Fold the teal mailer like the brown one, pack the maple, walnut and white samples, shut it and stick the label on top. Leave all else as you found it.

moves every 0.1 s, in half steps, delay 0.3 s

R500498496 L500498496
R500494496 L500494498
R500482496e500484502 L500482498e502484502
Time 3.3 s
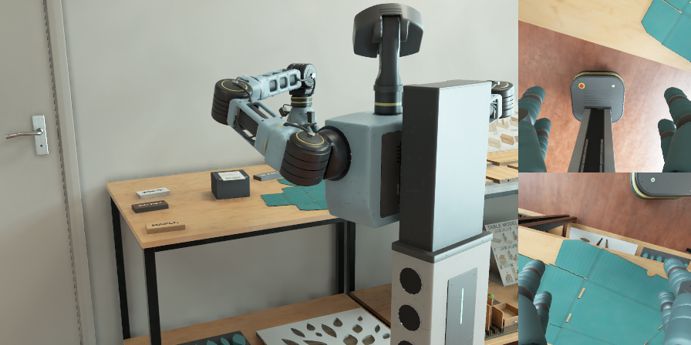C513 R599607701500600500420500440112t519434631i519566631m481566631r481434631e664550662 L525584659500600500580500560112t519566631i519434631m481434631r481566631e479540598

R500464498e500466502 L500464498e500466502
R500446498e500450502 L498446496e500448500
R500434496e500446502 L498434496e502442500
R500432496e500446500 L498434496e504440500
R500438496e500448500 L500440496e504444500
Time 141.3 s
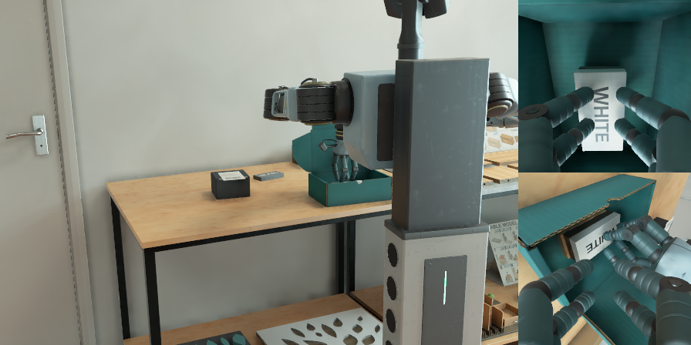C513 R593604722424561523435426483020t519482631i519518631m481518631r481482631e699561668 L566618724499600501474499597022t518519632i519481631m481481631r481519631e511551672

R453502510478570459500 L395478474557588517500t500496500i500503500m500503500r500497500
R447500515472582456500 L383500472560590509500t500496499i500508498m500508498r500491498
R445500519466588458500 L382506468560592501500t500497500i500503500m500503500r500497500
R447506515460588462500 L386504466558592493500t500495499i500509497m500509497r500491497
R451514511456584466500e341498560 L390502464557588487500t500501500i500499500m500499500r500501500e386520312
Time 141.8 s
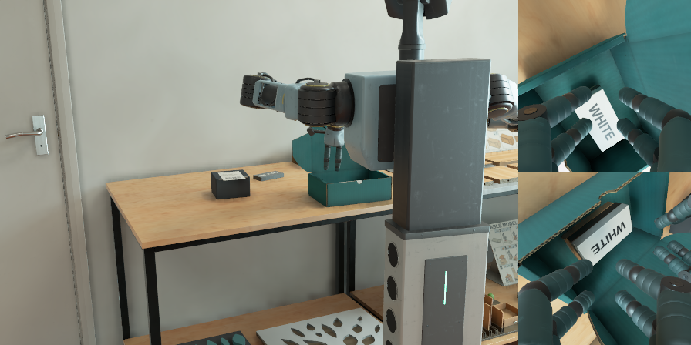C513 R587605722446577535421440512022t519481632i519519631m481519631r481481631e691564676 L552607722496594534523468592023t518520631i519480631m481480631r481520631e494540665

R464518506459570474500e370496537 L406500469547574484500t500501501i500497501m500498501r500503501
R476520503467556482500e407498519 L423500474535556484500
R486520501472544491500e433500510 L437500483527544483500
R492520504474540493500 L443500487523536483500i500499500r500501500
R494526504470546494500 L437498513521528487500m500499500
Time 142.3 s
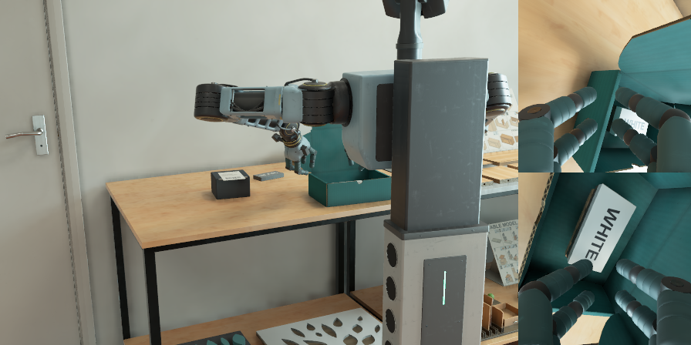C513 R578608726488595528435471570022t519481632i519519631m481519631r481481631e660567691 L530607716533573559564436543018t518518631i519484631m481484630r481516631e466543630

R496536502462558496500 L427498546
R498540500466552498500 L434496579
R502536500478534499500 L451496600
R504530500 L474496609
R504528498 L498496612
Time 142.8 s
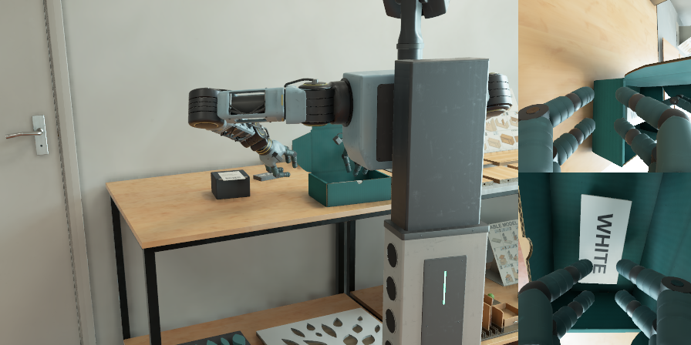C513 R576615726500600504468496595022t519481631i519519631m481519631r481481631e646568692 L514607720553561559564426519020t518518631i519482631m481482631r481518631e463546620

R502528496 L521494595
R502528498 L540494568
R502522498 L542494538
hold
L514500507
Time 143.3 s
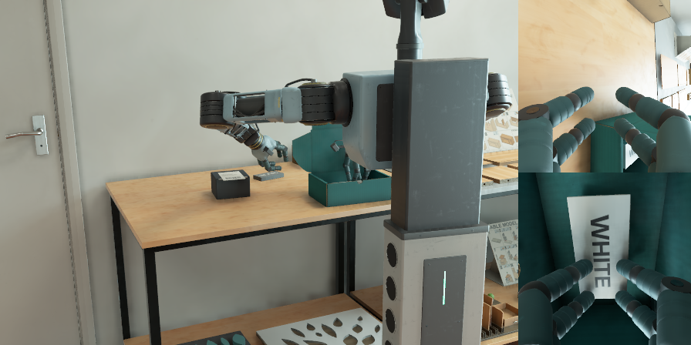C513 R576621726500600500474500597022t519481631i519519631m481519631r481481631e644571691 L513607742554561559564425519020t518518631i519482631m481482631r481518631e470549638

hold
hold
L502500502
L504500494
Ri500499500 L518500465
L532498434
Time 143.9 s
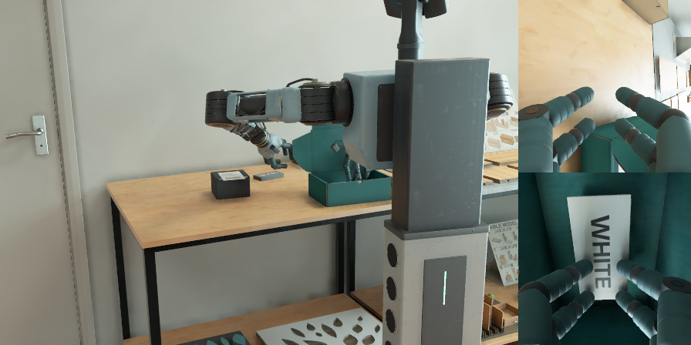C513 R576621726500600500474500597022t519481631i519519631m481519631r481481631e644571691 L517606744553561559564426519020t518518631i519482631m481482631r481518631e471549641

L541496406
Rr500499501 L553490399500500500500
Ri500499501 L581482406
Rt500499501 L610478430e498464496
L634490475e518492545
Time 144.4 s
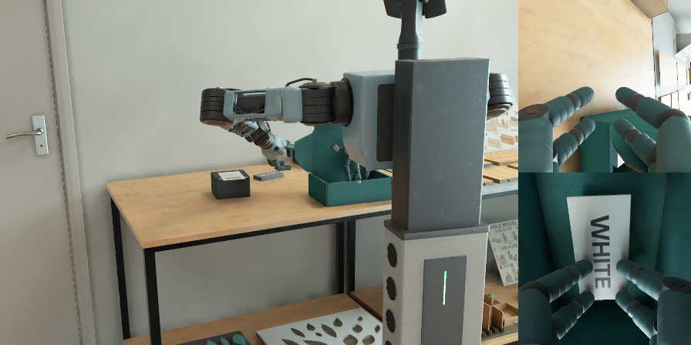C513 R576621726500600500474500597022t519481631i519519631m481519631r481481631e644571691 L520606735553561559564426519020t518518631i519482631m481482631r481518631e468546634

L637504521e538516586
L607510562r500503501e553516601
L568508582e557500591
L532504574t500504501
L519500557
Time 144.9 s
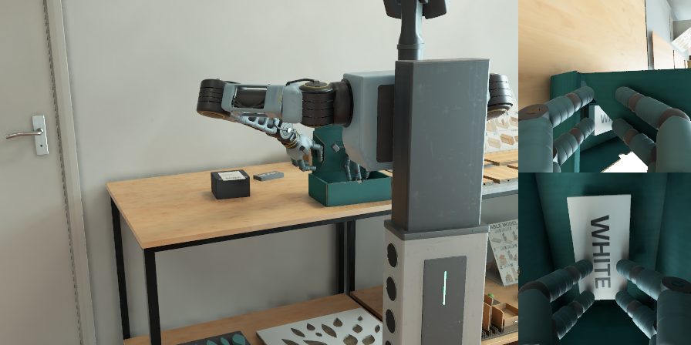C513 R576621726500600500474500597022t519481631i519519631m481519631r481481631e644571691 L542604723552561559565426519017t519516630i519482631m481482631r481516630e469542636

L504500534
L496498506r500501500
R502520498 L496496456t500499500i500500501
L499492404
Rr500498501 L503492366
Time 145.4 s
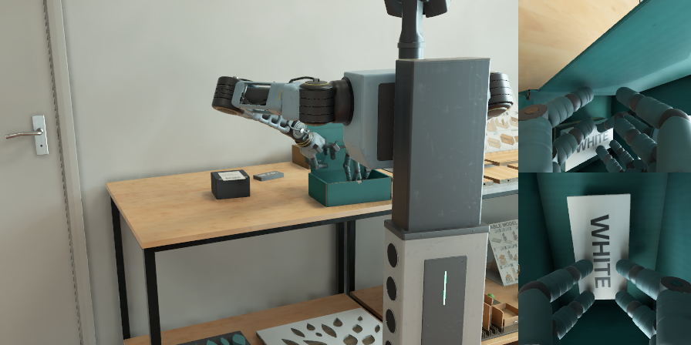C513 R576621726499600500474499597021t519482631i519519631m481519631r481482631e644571691 L551605735553561559564426519021t518519631i519482631m481482631r481518631e477541650

Ri500499500 L516494351
R502500498500500500500i500499499m500499500r500495503 L502500498500500500500e500498502
R500500492t500495502 L484504567e522484541
Rr500495503
Rt500497501
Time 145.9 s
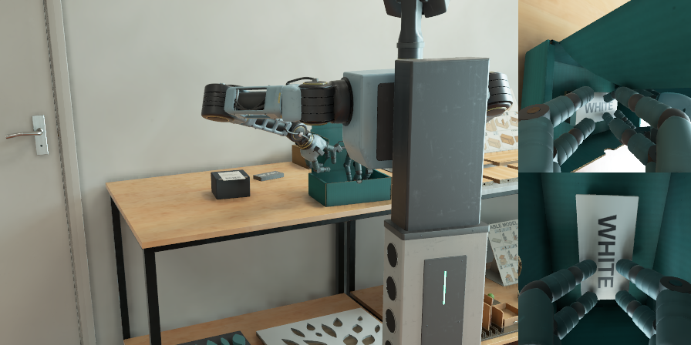C513 R576621726496600506469493595018t519484630i519519632m481519631r481484629e648572691 L552604717554561558563425520020t518518631i519482631m481482631r481515631e469546636

hold
Lr500503500
Rt500499500r500494502 Li500501499r500504501
Rt500502499
Rt500499499i500503500m500503500r500490501 Li500502499r500504501
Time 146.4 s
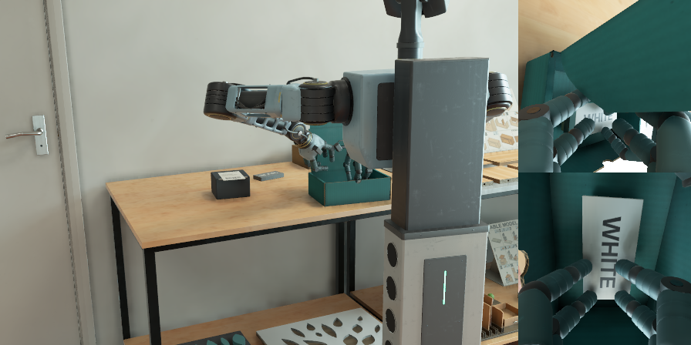C513 R576620725496600506468493594022t519480632i519518631m481518631r481484631e649572691 L549605725553562559563425522020t518518631i519481632m481482631r481516631e471543641

R510494499r500489501
R522480501i500503501m500503500r500488501
R522466503500486494500t500488500i500513501m500513500r500478500 Li500503499
R512456501502466492500i500513500r500488499 Lr500499500
R510446499505436488500r500495499
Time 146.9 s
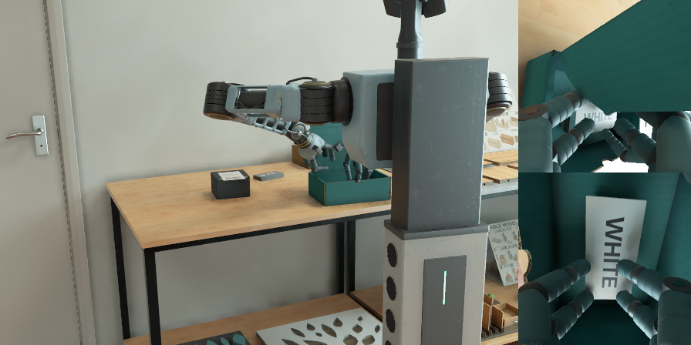C513 R577620725496600506468493594025t519479631i519520631m481521631r481478632e649571691 L549605725553562559563425522020t518518631i519481631m481482631r481519631e471543641

R518434495507412486500r500502499
R540444494509396484500 L503498478502502502500
R564464493511390485500 L508496454504504502500i500501500
R581484492513388487500 L511494437504508502500
R587494493515386489500 L514490429504506502500t500503500i500496501m500497500r500502500
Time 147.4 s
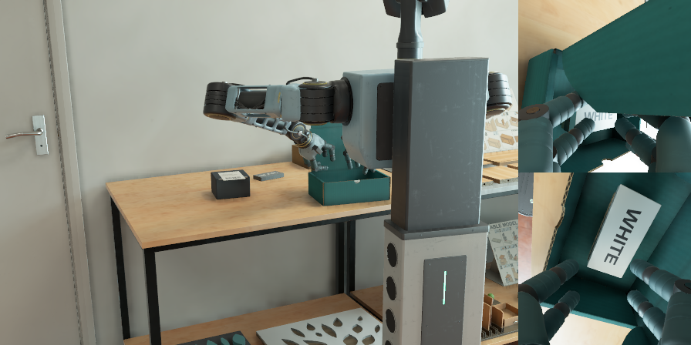C513 R581609725500600509434494574049t519467631i519533631m481533631r481466631e651566693 L549605725552562559563426522019t518518631i519483630m481482631r481519631e471543641

R587500493517386491500e608478474 L519454439494482504500
R585502492516386495500 L526406455482450505500e503480510
R585500492516388499500 L530364468474424505500i500498500e525454551
R587498493516388501500 L531344474470410500500e546430583
R589496493516386505500 L530348506470406496500e573418606
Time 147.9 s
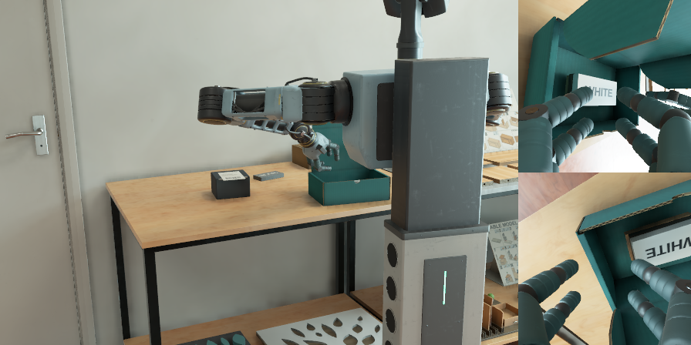C513 R597606724497598520400497499050t519467631i519533631m481533631r481466631e669561691 L552600713549563560564427524023t518520631i519480631m481480631r481520632e467546633

R586496495514386507500 L527360550470406494500e606412620
R576506498513386511500 L527378592470406490500e626418617
R560520505511386515500 L528394618471408484500
R516526509509386517500 L525414632477414483500
R467522512505388518500 L519434637483426483500
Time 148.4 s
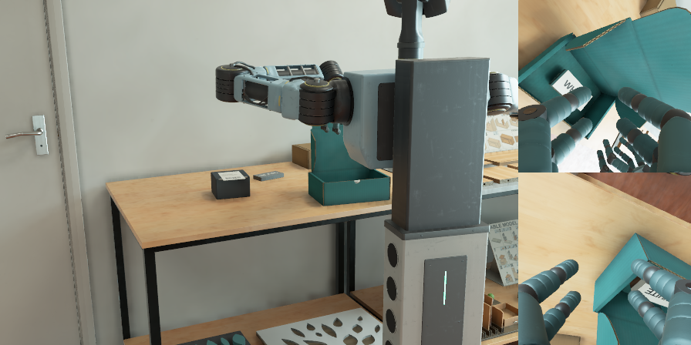C513 R616606723474595519441499419050t519467631i519533631m481533631r481467631e697555674 L557568718505578562525439575025t518521631i519479631m481479631r481521632e483529655

R431520510503402516500 L506466622491448487500
R421520510501420512500 L495498600496472492500
R430518506502448508500 L491512564
R444514503
R466508500
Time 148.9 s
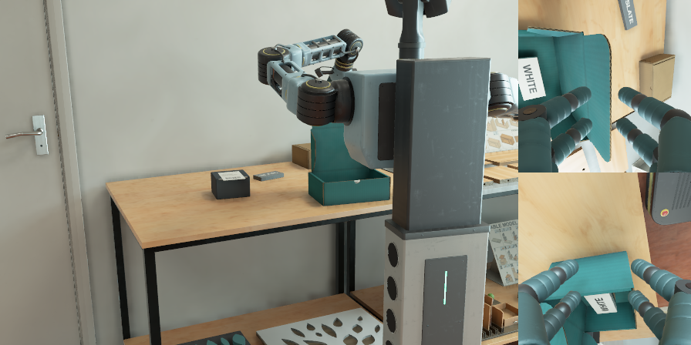C513 R613611725457590496508499400050t519467631i519533631m481533631r481467631e695557675 L560556743487587548481450585025t518521631i519479631m481479631r481521632e506522668

R484504499
hold
hold
hold
hold
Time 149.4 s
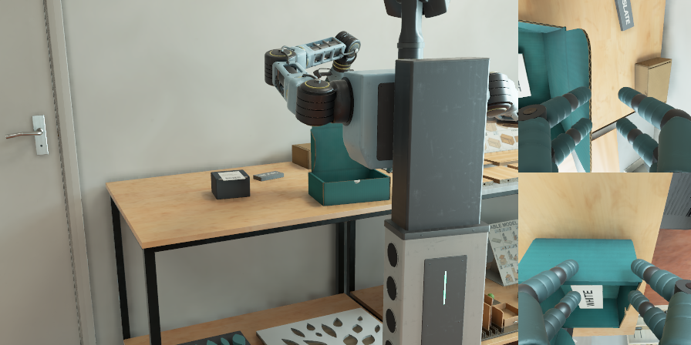C513 R604613726456589489525500403050t519467631i519533631m481533631r481466631e686561681 L559558749486586549479450584025t518521631i519479631m481479631r481521632e512524670

hold
hold
R500498496
hold
hold
R498498496
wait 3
R498510498 L503498488500502500500
R498522496500502500500 L505500480500504500500
R498532496 L505516480502504500500
